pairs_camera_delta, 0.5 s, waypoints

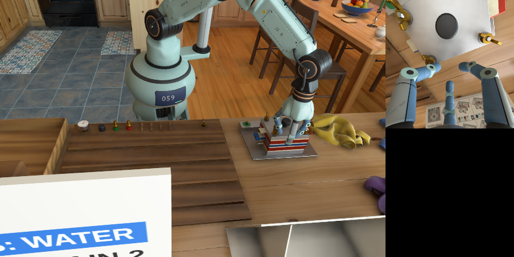R 313 23 880, -5 77 64, 70 48 -53, 42, tips 0 -29 147, 25 14 147, -25 15 146. Base. Camera 681, 5 -77 -63

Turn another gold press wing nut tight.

position x=-25 y=-11 z=+12 rotation rx=-0.1 ry=-0.4 rz=-0.5 thumb thumb_x=+0 thumb_y=+0 thumb_z=+0 index index_x=+0 index_y=+0 index_z=+0 middle middle_x=+0 middle_y=+0 middle_z=+0 | base forward=+0 left=+0 turn_left=-0.1
